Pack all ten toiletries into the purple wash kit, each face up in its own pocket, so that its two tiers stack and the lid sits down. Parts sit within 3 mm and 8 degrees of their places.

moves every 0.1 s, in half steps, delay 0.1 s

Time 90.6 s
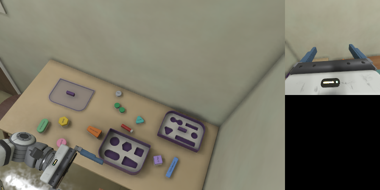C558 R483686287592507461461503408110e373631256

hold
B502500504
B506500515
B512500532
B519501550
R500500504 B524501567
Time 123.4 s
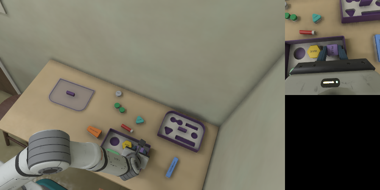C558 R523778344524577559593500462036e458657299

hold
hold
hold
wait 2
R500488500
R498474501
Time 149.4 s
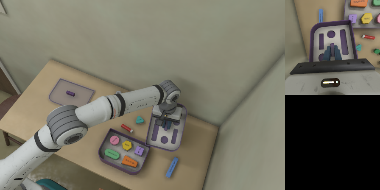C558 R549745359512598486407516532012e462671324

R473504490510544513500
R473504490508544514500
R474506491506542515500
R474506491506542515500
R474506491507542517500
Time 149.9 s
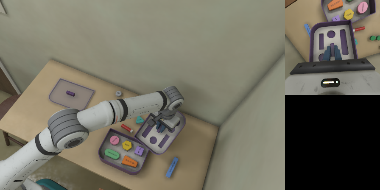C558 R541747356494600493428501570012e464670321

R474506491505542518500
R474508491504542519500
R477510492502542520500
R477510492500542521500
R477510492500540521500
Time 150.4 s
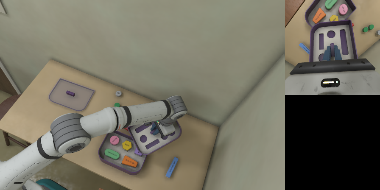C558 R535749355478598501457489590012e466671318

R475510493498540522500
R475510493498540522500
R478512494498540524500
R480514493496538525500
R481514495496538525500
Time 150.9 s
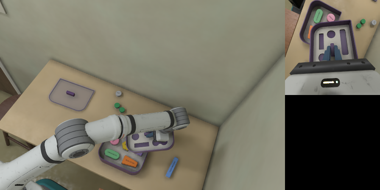C558 R529753353461592511496486599012e469674315

R479514496494536526500
R478516494494536526500
R479522491494530526500
R479522491493524525500
R482522492494516517500
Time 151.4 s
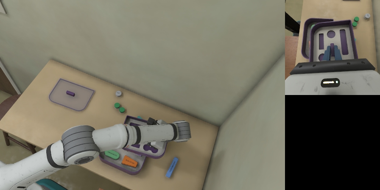C558 R524757351446581522530494595012e473678312

R484518493497508511500
R488510495498502505500
hold
hold
hold
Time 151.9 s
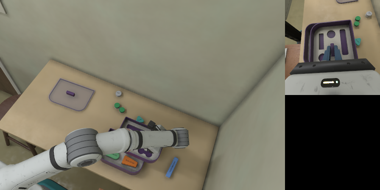C558 R521762350440577524538500593012e475680311

R492498493
R479500487
R459500477497500499500
R446502469493500499500
R439502466492498498500
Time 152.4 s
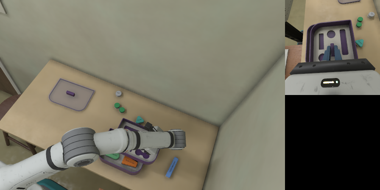C558 R515762347441577523538501593012e470673309

R442504466492498498500
R458508475
R476512486497500499500
R490514494
R495514498
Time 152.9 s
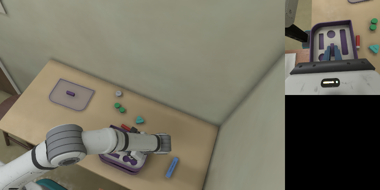C558 R504764341442579519537505593012e465666308

R495510503
R493506504499500503500
R498504504500500504500
R501504502503500505500
R502504503
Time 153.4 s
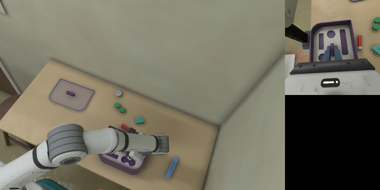C558 R503767341441578519537506593012e466667308

R502502503503500501500
R501504502508500498500
R500510500511500496510
R499508498508500498508
R501506497
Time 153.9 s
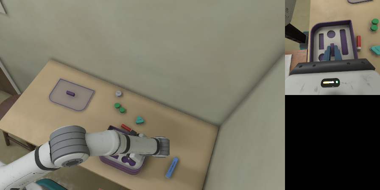C558 R503768341440577523537500593012e467668307

hold
hold
hold
hold
hold
hold
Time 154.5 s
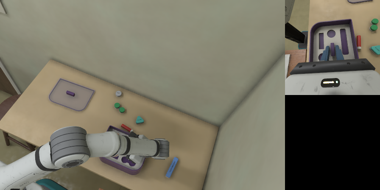C558 R503769341441577524537499593020e467668307

R500488500
R498474501
R499452507
R498436517500502500500
R493432545500510500500
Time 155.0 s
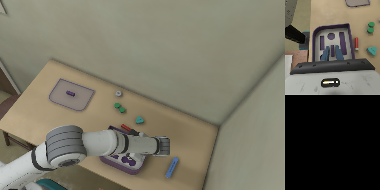C558 R503760343441577524538499593020e464664307

R488440576500520500530
R487458595499530498500
R487476599499536498500
R489488598500538500500
R487496599500538500500
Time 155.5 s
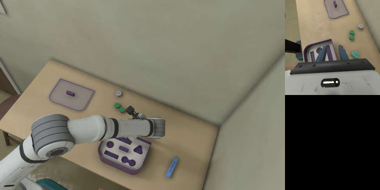C558 R500751363449578536557500582045e457659311

R488504601500538500500
R490510600501540497500
R491518597501540497500
R490526595500538500500
R490538591500538500500
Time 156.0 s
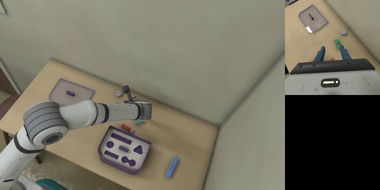C558 R497753389465578551582499558050e451657319

R492546587499540498500
R494554579499540498500
R495564572499538498500
R496568562499530498500
R495564551499520498500
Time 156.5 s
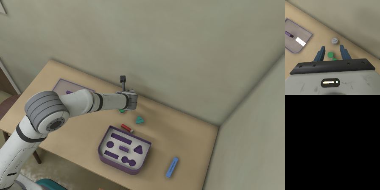C558 R496766410483579559596499528050e449661330

R496548534500512500500
R497530520
R498512508
R499504503
hold
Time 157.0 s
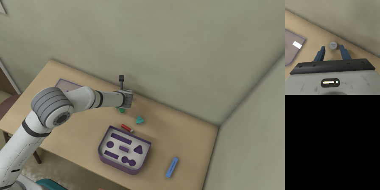C558 R495775417488579560598500521050e450667337

hold
R502506503
R501512511501500497500
R499520519
R497524523
R497520520
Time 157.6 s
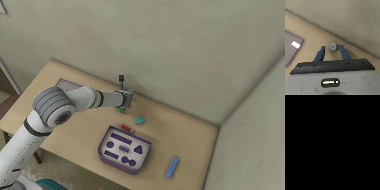C558 R495777419489579560598498521050e451669338

R499510514500500500460
R498506505500502500460
R498506501500502500460
R499504498500500500460
R500500500500500500462
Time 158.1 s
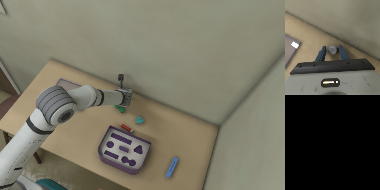C558 R495781422489579560598498520038e451672341

hold
hold
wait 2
R499488498
R499472498
R500448496
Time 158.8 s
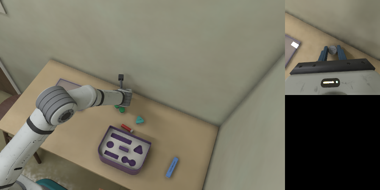C558 R494780422489579560598498520031e451672341

R500428491500502500500
R499414470500508500500
R498414444500514500500
R496434415500516500500
R494460400498518501500
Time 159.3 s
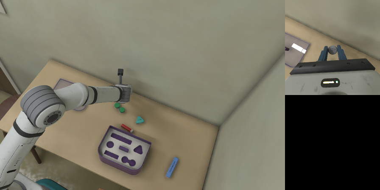C558 R494760414494579561599498513031e442656328

R493482391498518501500
R491494388500518500500
R492500385500516500500
R493500387499516503500
R493500387498518501500
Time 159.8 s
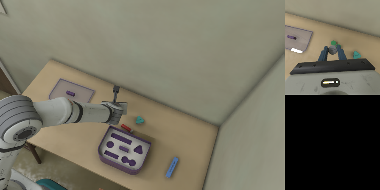C558 R492757385503579562600498497031e435644312

R492502385498518501500
R492504385500518500500
R494510388500516500500
R496524403498512501500
R496534424498506501500
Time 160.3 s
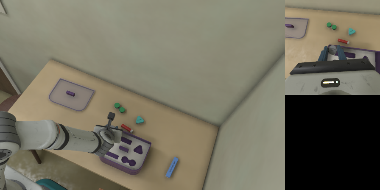C558 R490758358512578561598499483031e430640301

R499536457
R499530482
R498518497
hold
hold
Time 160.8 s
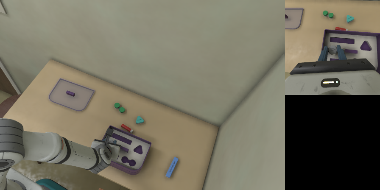C558 R489765348513579560598499480031e434641298

hold
R499506503
R499510503
R499516503
R501518502
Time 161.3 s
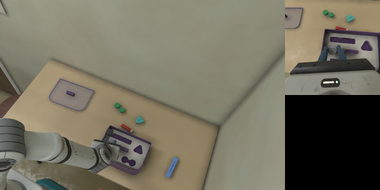C558 R489766348513579560598499480031e435641299

R500516500
R500512500499500498510
R500510500
hold
R500502500
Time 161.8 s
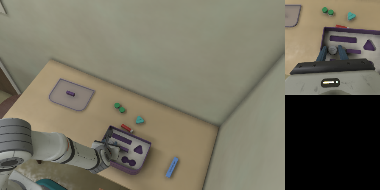C558 R489770348513579560598499480041e438643300

hold
hold
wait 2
R500488500
R500474500
R502450499
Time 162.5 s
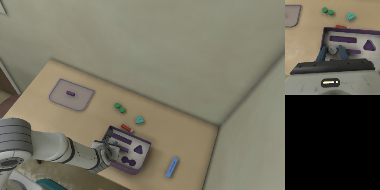C558 R489768348513579560598499480041e436642299

R509434495
R538434485500502500500
R569446475498504501497
R594470467498508501500
R601490463497510502500
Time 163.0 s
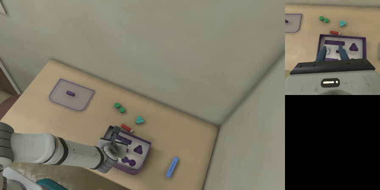C558 R499754345514579559598499478041e430639295

R605500461497510502500
R606502460496510500500
R606502460497512499500
R605500461497512499500
R605500461497510499500
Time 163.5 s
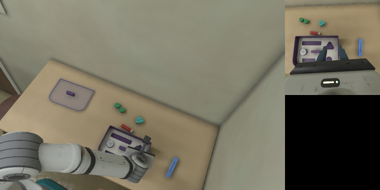C558 R529754333519581555595499468038e447648292

R605502461496510500500
R605504461496510500500
R601512463497512502500
R583542469498512501500
R559572478497510499500
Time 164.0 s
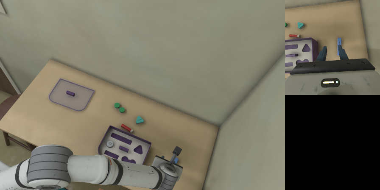C558 R555757324522583550591500460038e463660290

R530584488497508499500
R509578495
R498558501
R498536501500502500500
R498516501
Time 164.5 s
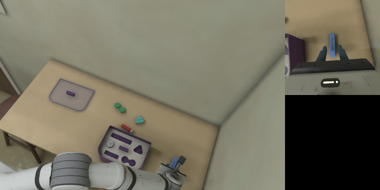C558 R559774322524584549590499456038e471669290

hold
hold
hold
R502506503499502498500
R503512510499504498500
R507520517500504500500
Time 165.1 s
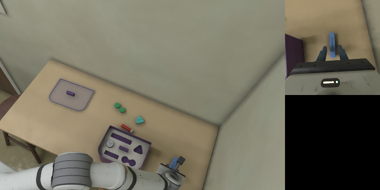C558 R559776323525584548589499455038e472670290

R509524520500504500500
R508520518
R505512513500500500462
R503506505
R503506501
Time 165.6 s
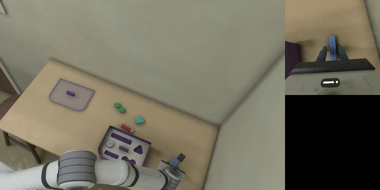C558 R561780327526584547588499453036e474673293

hold
hold
hold
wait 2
R500490500
R500474500499502498500
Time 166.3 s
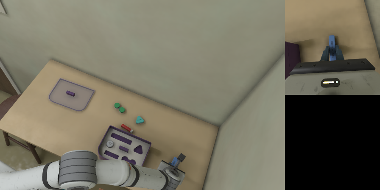C558 R561780327526584548588499453020e474674293

R500450500502508495500
R500434500504514491500
R498430504507522492500
R492438507508532493500
R485446511509536495500
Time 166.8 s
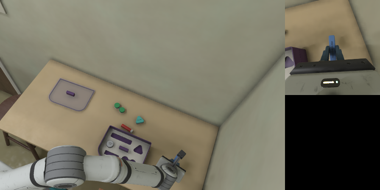C558 R561766328539580545580496440020e465663293

R477454513509536495500
R472460516510536497500
R464468518509538500500
R458474519507538501500
R453480522505536502500
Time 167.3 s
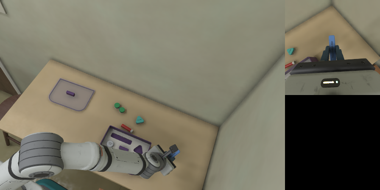C558 R554756331553576537558500418020e455653296

R449486524506536503500
R447492523506538503500
R445496524505538504500
R443500525505538504500
R441502526503538505500
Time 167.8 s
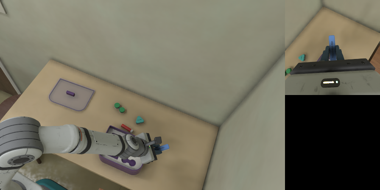C558 R539753338562576520523506403020e440645303

R440506525501538506500
R438508524501536506500
R439510526501536506500
R439512526499538507500
R439514526498538508500
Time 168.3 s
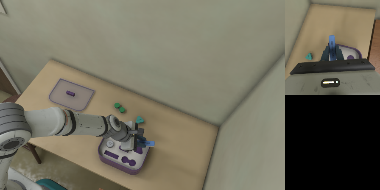C558 R524755344562579502493508401020e433643309

R438518524496536509500
R438522524496534509500
R437526527494528510500
R440530527494518510500
R455526521495508507500
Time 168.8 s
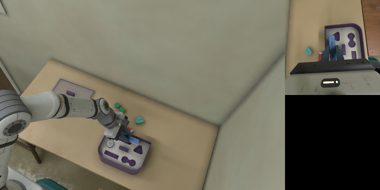C558 R508760351553583481464502407020e430644318

R470518512496500505500
R487508505
hold
R500500500
hold
hold
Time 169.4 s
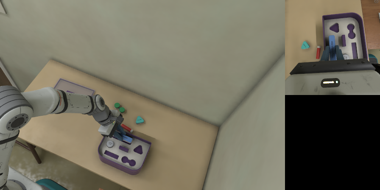C558 R503764353550584479463499407020e429646322

R500502500
R500508500
R498514501
R498516501
R500516500
R500516500
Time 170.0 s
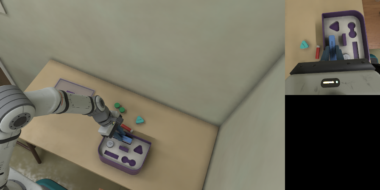C558 R502766353550584479463499407020e430647324

R500514500
R500510500500500500510
R500506500500500500506
R500504500
hold
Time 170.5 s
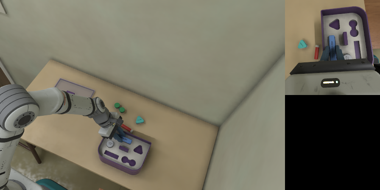C558 R502770353550584479463499407026e432648325

hold
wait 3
R499488498
R500474500
R500452504
R499434514
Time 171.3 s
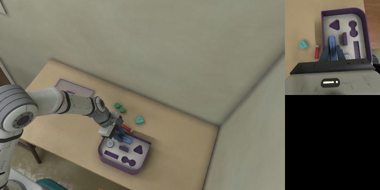C558 R502767353551584479463499407026e431647324

R494428542499500498500
R489438570498500497520
R487464595498500497500
R486490605498502497500
R486516605497502495500
